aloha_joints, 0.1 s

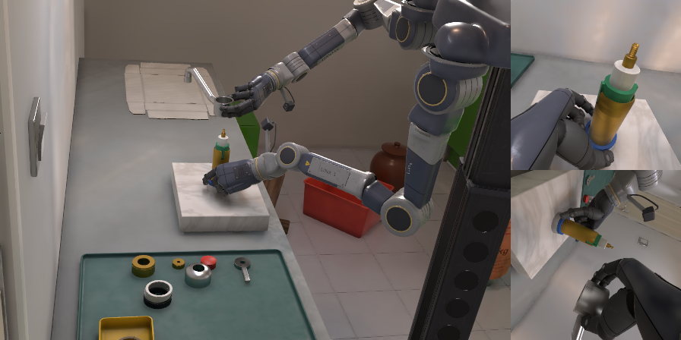R joints 67 82 -124 95 36 20 -44, 554 -193 219, 93 14 -33, -17 99 -4, 47, tips 14 16 124, 25 79 125, 7 78 126, -10 43 56, -22 42 50. L joints -42 7 12 82 -28 -37 92, 534 -31 76, 38 -61 -70, -85 -53 0, 40, tips 15 -8 125, 15 -82 125, 6 -44 65, -10 -42 58, -21 -41 52. Torso joints 693. Base. Camera 375 1434 884, 4 -89 -46, -99 -11 11
[-0.738, 0.127, 0.213, 1.433, -0.487, -0.650, 1.606, 0.41, 0.015, -0.008, 0.125, 0.015, -0.082, 0.125, 0.006, -0.044, 0.065, -0.010, -0.042, 0.058, -0.021, -0.041, 0.052, 1.169, 1.438, -2.157, 1.662, 0.630, 0.342, -0.775, 0.49, 0.014, 0.016, 0.124, 0.025, 0.079, 0.125, 0.007, 0.078, 0.126, -0.010, 0.043, 0.056, -0.022, 0.042, 0.050, 0.693, 0.000, 0.000, 0.000]

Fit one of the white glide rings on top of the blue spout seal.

[-0.735, 0.118, 0.213, 1.453, -0.475, -0.658, 1.593, 0.44, 0.015, -0.007, 0.125, 0.015, -0.086, 0.125, 0.006, -0.044, 0.071, -0.010, -0.040, 0.063, -0.021, -0.040, 0.056, 1.171, 1.436, -2.155, 1.664, 0.628, 0.339, -0.779, 0.34, 0.019, 0.065, 0.103, 0.021, 0.051, 0.118, 0.006, 0.053, 0.117, -0.010, 0.043, 0.056, -0.021, 0.041, 0.051, 0.694, 0.000, 0.000, 0.000]
